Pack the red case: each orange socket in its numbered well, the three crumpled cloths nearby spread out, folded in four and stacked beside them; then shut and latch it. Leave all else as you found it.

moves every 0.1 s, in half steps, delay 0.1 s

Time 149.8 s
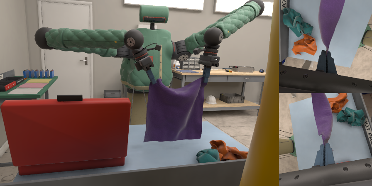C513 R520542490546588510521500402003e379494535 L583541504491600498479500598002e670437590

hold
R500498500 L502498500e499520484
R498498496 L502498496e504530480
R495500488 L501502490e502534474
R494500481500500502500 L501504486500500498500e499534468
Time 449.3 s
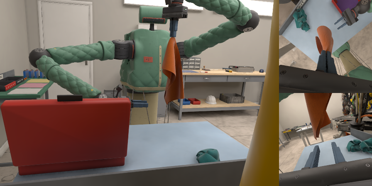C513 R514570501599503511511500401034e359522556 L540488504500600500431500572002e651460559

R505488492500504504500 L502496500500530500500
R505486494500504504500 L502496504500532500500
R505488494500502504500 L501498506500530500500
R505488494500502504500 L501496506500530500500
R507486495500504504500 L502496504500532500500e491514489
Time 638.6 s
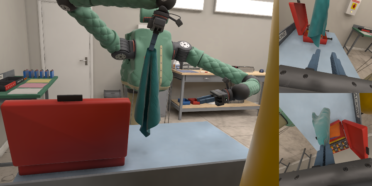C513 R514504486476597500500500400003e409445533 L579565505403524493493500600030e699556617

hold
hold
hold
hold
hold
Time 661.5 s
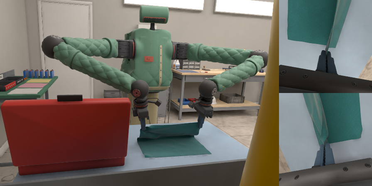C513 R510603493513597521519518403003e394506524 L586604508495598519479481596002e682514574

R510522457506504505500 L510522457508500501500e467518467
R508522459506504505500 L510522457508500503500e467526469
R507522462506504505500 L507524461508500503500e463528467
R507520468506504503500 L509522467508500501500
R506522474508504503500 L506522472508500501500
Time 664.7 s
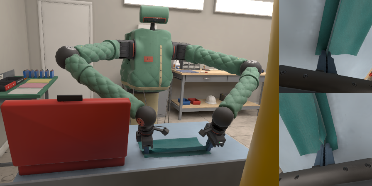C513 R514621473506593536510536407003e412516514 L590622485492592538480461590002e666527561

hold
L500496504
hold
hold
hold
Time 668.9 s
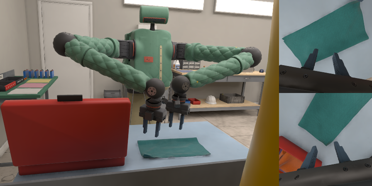C513 R518599470499599510593504462048e409501516 L544599494497600496408499538042e654508551

R496514502501466494500 L435512512494466497500e437516464
R498512500501466494500 L433514510492466497500
R496520502503466494500 L435520512494466497500
R496512500503466494500 L437512509494466497500
R494516501503468494500 L439518509494468497500
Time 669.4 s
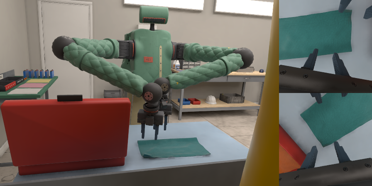C513 R516604469501599513600500494048e408506516 L526603497503600491400503507042e638511543

R496518502503470494500e510520495 L439518509494470497500e434524474
R496522502500476496500 L447520507494474497500e440522479
R496522504500482496500 L455522504496480500500e447528483
R496524504500486498500 L462526503496488500500e451530486
R496524504500492498500 L472524500498492500500
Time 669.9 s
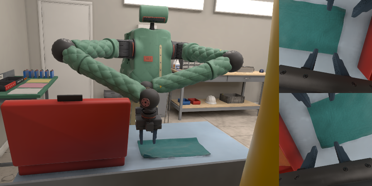C513 R514610469502599515599495514048e408509516 L512609498506599488401505486042e623516537

R498514502500496498500 L482514498498494500500
R498508502500496500500 L490508501
R500502504 L496502502
L500498502
hold
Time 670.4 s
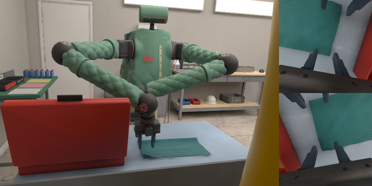C513 R513613469502599515598495518048e408511516 L508613497507599487402505482042e620518536

hold
L502498502
hold
L502498502
R502500502 L502500502
R502506502 L502506502
R502512502 L502514502
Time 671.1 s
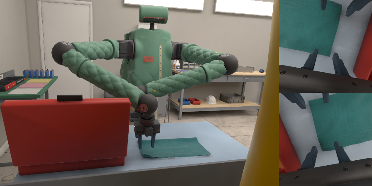C513 R513614469502599515598495518048e408511516 L508614497507599487402505482042e620519536

R502518504 L500520504
R502524504 L500524504
R502530502 L502530502
R500528502 L502528502e486522499
R500522502 L502524504500498500500
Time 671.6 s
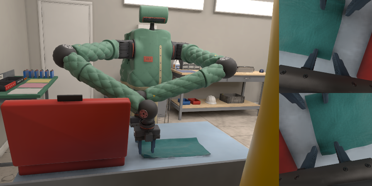C513 R513622469502599515598495518048e410515515 L508622497507599487402505482042e618523537

R500514502 L500514502
R502508504 L500508502500500500500
R502502504 L502502502
hold
hold
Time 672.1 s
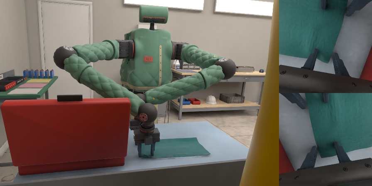C513 R513624469502599514598495518048e410516515 L508624497507599487402505482042e618524537

R502502504500502500460 L502502502500500500460
R502502504500502498460 L502502502500500498460
R502502504500500498460 L502502504500500498466
R498502504500500500490
R500502504500500502495
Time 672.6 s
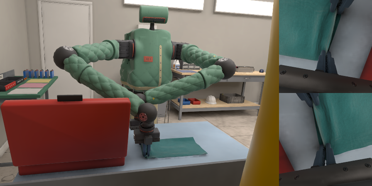C513 R514624469503599514598494518006e410516515 L508624497508599487402506482003e617524536

hold
R502502502502500500500
hold
hold
hold
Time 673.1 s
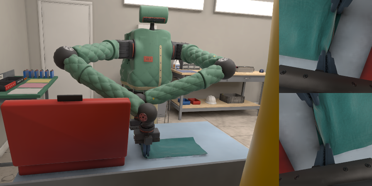C513 R514624469503599515598494517003e410517515 L508624497508599487402506482003e617524536

R500498504498500502500 L500500504500500502500
R498494504 L498496504498500502500
R496486502496500502500 L498486502496500504500
R496474502496500504500 L496476502496500504500
R496466502494498503500 L496466502494500503500
R496462502494498503500 L494464501494500503500
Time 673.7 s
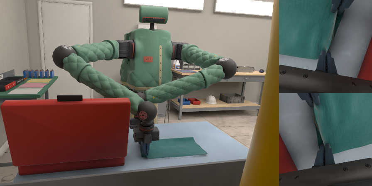C513 R513621469501599512598497518002e408513516 L507621497506599485402503481003e619522537

R494466501494500503500e506484497 L494466501494500503500
R496472500494500503500 L496472502496500504500
R498478500 L498478500496500502500
R500486502498500502500 L500488502
L500492502
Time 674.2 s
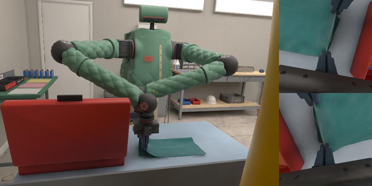C513 R511614469499600507598500518002e407509516 L506614496504598480402500481003e620519537

L500494502500500502500
hold
hold
hold
hold
R502500502 L502498502498500500500
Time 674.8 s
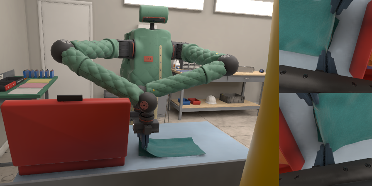C513 R511613469499600507598500518002e407508516 L506613496503598480402499481003e620519537

R502504504 L502498502496500500500
R501508506498500498500 L502498502494500499500e492500497
R503514510499502494500 L502496502492500497500
R505518512501504494500 L502496504490500497500
R505520512501504494500 L500496504490500497500
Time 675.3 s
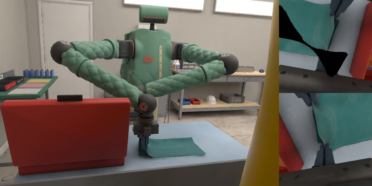C513 R512616470502600506598497517002e405511517 L506613496505597475402500481003e620518536

R505520510499502494500 L502498502490500499500
R503516510499502494500 L502498502492500499500
R503512508 L502498502494500499500
R503506506500502498500 L502496502496500498500
R502502504
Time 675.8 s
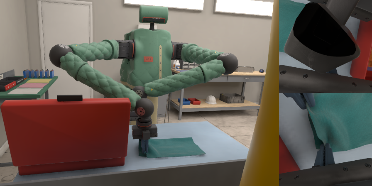C513 R512621472506600506599493515002e404515518 L506613496506595468402500481003e619517536

L500496502498500500500
hold
hold
L502498504
R502496502500500500540
R502496502500500500540
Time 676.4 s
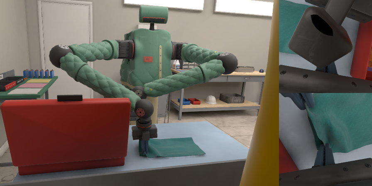C513 R512622472507600507599492515002e404515518 L506614496506594467402500481003e619517536

R502498502498500500540
R502498502498500500530
hold
hold
hold
L502496502
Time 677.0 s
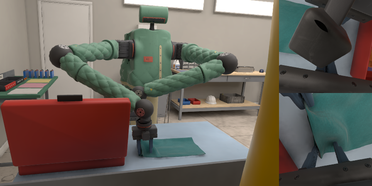C513 R512622472507600506599492515044e404515518 L506613496506594467402500481003e619517536

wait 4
R500496504
R497498506500502500500
R493498507500504500500
R491500507498504500500e504504498
R489500507498504500500
R491498507498506500500
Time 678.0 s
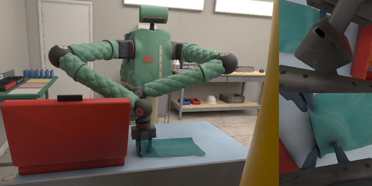C513 R510622473507600505599492512044e402514519 L506613496506594467402500481003e619517536

R493498507
R498498504500502500500
R500498504
hold
hold
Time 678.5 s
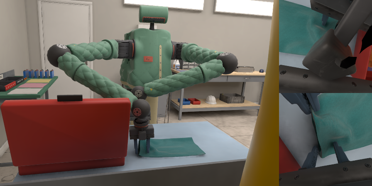C513 R509623474508600505599492509044e401514520 L506613496506594467402500481003e619517536

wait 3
R502498502500502500500
R502502502498504500500
R502504502498506500500
R502504502498506500500
R502502502498506500500
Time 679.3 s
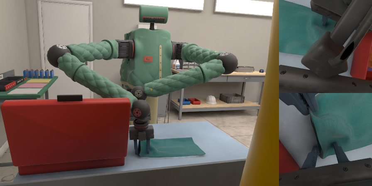C513 R509624474508600503599492506044e400515520 L506613496506594467402500481003e619517536

R502502504
R502502504500502500500
hold
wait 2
R502502504500500500490
R502502504500500500490
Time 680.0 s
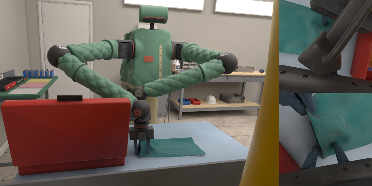C513 R509624473507600502600493504037e401515520 L506613496506594467402500481003e619517536

R502502504502500498490
R502502504502500498490
R502502504500500500490
R504502504500500500490
R502502502500500500491
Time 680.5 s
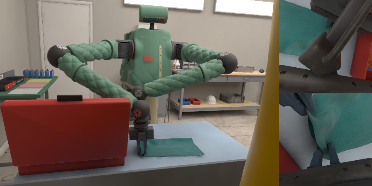C513 R509624474508600503600492504014e401515520 L506613496506594467402500481003e619517536

R500502502500500500493
R500502504
hold
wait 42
R500498502 L500496502
R498494502500498502500 L500494502
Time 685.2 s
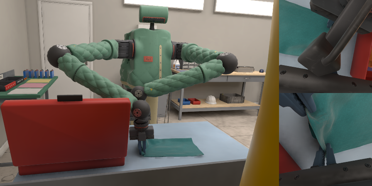C513 R509624474508600503600492504006e400515520 L506613496506594467402500481003e619517536

R498486500498496502500 L498490502
R498476498498494504500 L496486502
R498468496498494504500 L494484499498500500500
R496466496496492504495 L494484499
R496466496496492504500 L494482499498500500500
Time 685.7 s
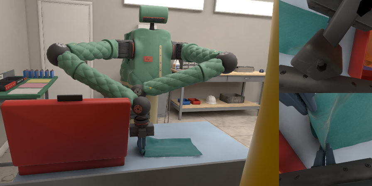C513 R508618472505600501599495509005e400512520 L504611496506594467402500481003e618516536

R496464496496492504500e508484495 L494482499
R496464496497492506500 L494482499498498500500e490498497
R496464498497492506500 L496484500e490496497
R496468498496492504500 L496484500498500500500e488498497
R496474498498494504500 L496488500e488500497
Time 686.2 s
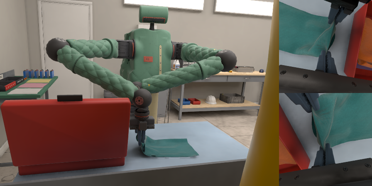C513 R507610471502600497599499517004e399506520 L503607495507594466402500481003e616513535

R498480498498496502500 L496490502e490502497
R500486500 L500492502e496510500
R500492502500498502500 Le496510500
hold
hold
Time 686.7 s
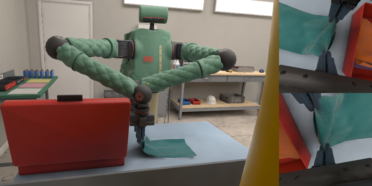C513 R507607470500600497598500519004e399504520 L502606495507594465402500481003e616512535

hold
L500496502
hold
hold
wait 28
R496492502 L496492502
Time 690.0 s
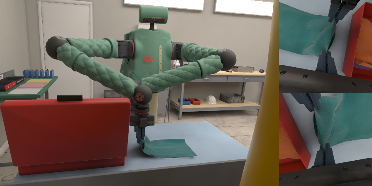C513 R506607470500600497598500519004e399504520 L502606494507594465402500481003e616512535

R490486499 L490486499498500500500
R482476496498498500500 L478478496498498502500
R474468494 L468472493498498502500
R469462491498498502500 L462466493
R465458491 L459462490496498502500
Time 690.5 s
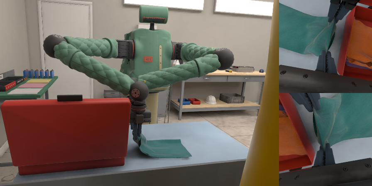C513 R501601468500600496598501520004e394502524 L495600492507593464402499480003e610510534

R461458491498498502500e493500505 L457462488e457492492
R459462488498498504500e481488512 L453466490498498502500e453494490
R453466488498500504500e483484513 L451470490498500504500e457502492
R451470488498500504500 L449474489497500506500e456508494
R447474487497500506500 L445472485497500508500e452506494
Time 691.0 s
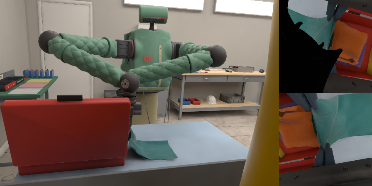C513 R488592464498600494598503521004e386497529 L482592489505593462402496479003e599507532

R443476487499500508500 L443474487497500508500
R441476485499500508500 L443476487497500508500
R445474485497500508500e489490509 L443476487497500508500
R445478487497500508500 L445478487497500508500
R445476487499498508500 L445476487497500508500
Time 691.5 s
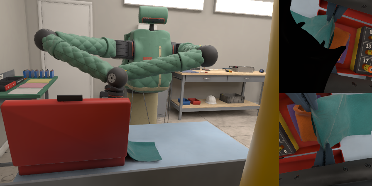C513 R470586460491599492597511521004e378495535 L464586484498592461403489478003e588508531

R445478487499500510500 L445478489497500510500e452512500
R445478487497500512500 L447480487497500512500
R445482489497500514500 L447480489497502514500
R447486491497500516500 L447484491497502516500
R447482487496500518500 L447482487497500516500
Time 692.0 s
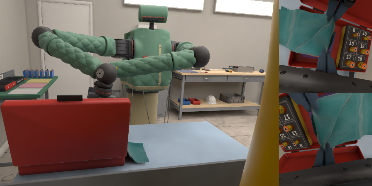C513 R456582456481598490596521521004e374492540 L450582480488590459405478479003e579510531

R449482487496500518500 L447486489497500516500e460524502
R449484489496500518500 L449484489494500518500e466522503
R449484491496500518500 L449482491494500518500e464520503
R455486492497500516500e504498496 L454486494497500516500
R456490494497500516500e504498496 L458490494497500516500
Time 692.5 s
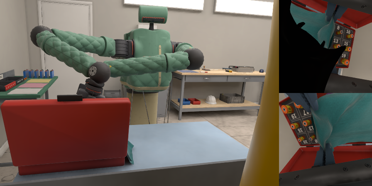C513 R442579453466593488591535520004e371491542 L436579477476587456409464480003e571513531

R461490493495500514500e507496495 L461490493497500516500
R464494495497500514500 L462494495497500514500
R464492493497500514500 L464494495497500514500
R464494495497500514500 L466494495495500514500
R466494495497500514500 L468494497495500512500
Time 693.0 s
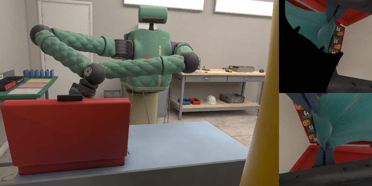C513 R431578450455588485586547519004e370490544 L425578474465581454414452481003e567518532

R472492498497500512500 L470494497497500510500
R480494498497500508500 L478494498499500510500
R488496499 L490496501
R496496502500500504500 L498496502
L500494502498500502500
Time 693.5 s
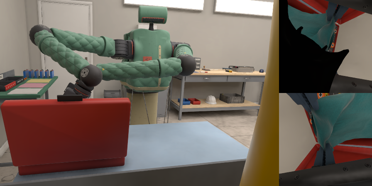C513 R426578449450585483583553518004e370490544 L420578473460579453417447481002e564521533

hold
hold
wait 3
R502494502
hold
hold
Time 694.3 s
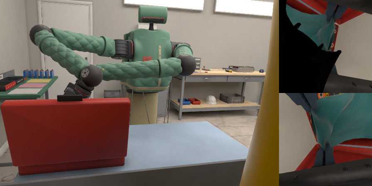C513 R426578449449585483583553518004e370490544 L420577473460578452417447482002e564521533

hold
R502496504 L502496504
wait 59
R502500504500502500500 L506498505500502500500
R504504504500504500500 L509502507500506500500
R505512507500508500500 L513508509500510500500e502510500
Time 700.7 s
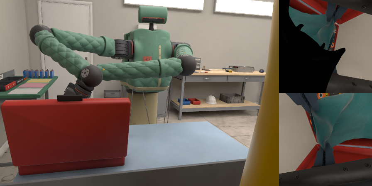C513 R426579449449585484583553517004e370490544 L421578473459578453417447484002e565522533

R505518508500512500500 L519512512500512502500
R507524509500514500500 L523516512502514500500
R511526509500514500500 L527518512502514500500
R515522509498512500500e526508474 L531516515500514500500
R519516510496510500500 L535514513500512498500
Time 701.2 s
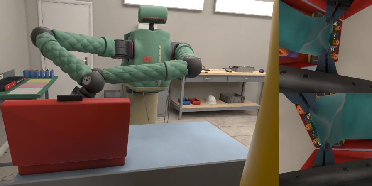C513 R429586451448585490585552507004e373492540 L427583476454579459415447494003e574524532

R527510508496508498500 L539510511500510498500
R531508509496506498500 L541508510500508498500e526508500
R530506507496506498500 L541508508500508496500
R528506506496506498500 L536506507500508496500
R520504506 L525506508
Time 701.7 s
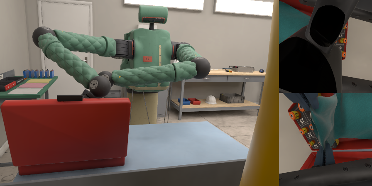C513 R436589452450586490586551500004e377493537 L437586478453580463414450500003e584524532

R512500505498502498500 L516502505
L510498503500502500500
R502496504
hold
hold
hold
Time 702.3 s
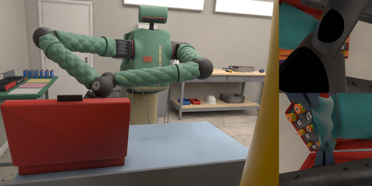C513 R438590453450586490587550499004e377493537 L439587478453580464414450501003e586525532

R502496502
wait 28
R506498503 L506500505
R512502503 L512502503498500500500
R520508502498500502500 L522506504
R528512502496500502500 L530512505498500500500e512508501
R534516503 L538516503498500500500
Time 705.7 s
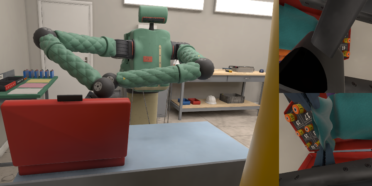C513 R441592453450586489586550498004e380494534 L443589478453580463413450502003e590525532

R536516503496498500500 L540516502496500500500
R538518503494498499500 L540520504
R536520503 L540520503498500500500
R534522503496500500500 L538522503496500502500
R532522501494498499500 L534524503e518522506
